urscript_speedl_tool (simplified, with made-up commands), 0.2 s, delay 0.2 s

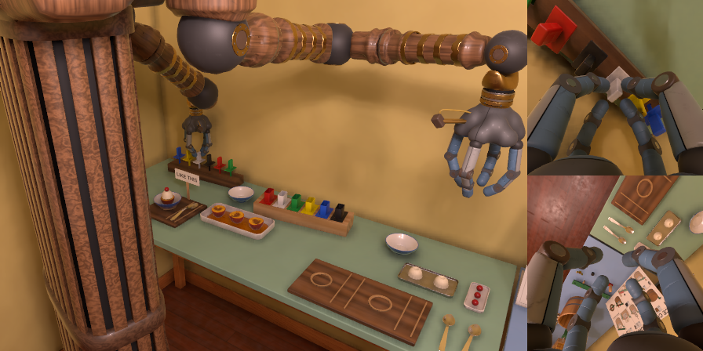R 469 427 859, 0 100 0, 72 0 70, 55, tips 0 -37 179, 27 0 179, 0 37 179, -27 0 179. L -292 776 1868, 0 100 -1, -49 -1 -87, 33, tips 0 25 179, 24 0 179, 0 -28 179, -24 0 179. Base. Camera 898, 0 43 90, 100 -1 0

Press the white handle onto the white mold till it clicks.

right: speedl(in_tool([0.000, 0.000, 0.000, 0.00, 0.00, 0.00]), a=5)
right: rq_move(183)
right: set_thumb([0.000, 0.000, 0.000])
right: set_index([0.000, 0.000, 0.000])
right: set_middle([0.000, 0.000, 0.000])
right: set_ring([0.000, 0.000, 0.000])
left: speedl(in_tool([0.000, 0.000, 0.000, 0.00, 0.00, 0.00]), a=5)
left: rq_move(227)
left: set_thumb([0.000, -0.018, -0.010])
left: set_index([-0.026, 0.000, -0.013])
left: set_middle([0.000, 0.019, -0.011])
left: set_ring([0.026, 0.000, -0.013])
set_base([0.000, 0.000, 0.00])
